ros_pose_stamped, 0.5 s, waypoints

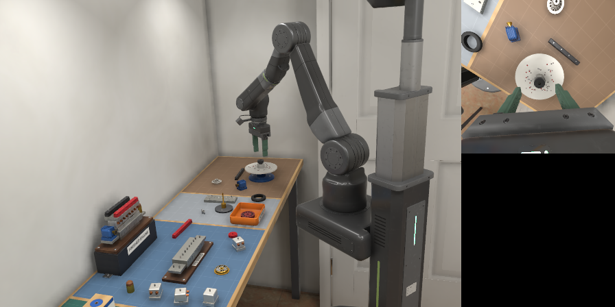R 550 -5 124, -1 1 -100, 99 -12 -1, 70. Camera -888 990 688, 82 -48 -31, -53 -85 -7
pose: {position: {x: 0.5498, y: -0.0051, z: 0.1242}, orientation: {x: -0.750, y: -0.662, z: 0.000, w: 0.004}}
gripper: {position: 0.0702}

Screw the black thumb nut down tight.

pose: {position: {x: 0.5099, y: -0.0049, z: 0.1788}, orientation: {x: -0.750, y: -0.661, z: 0.001, w: 0.004}}
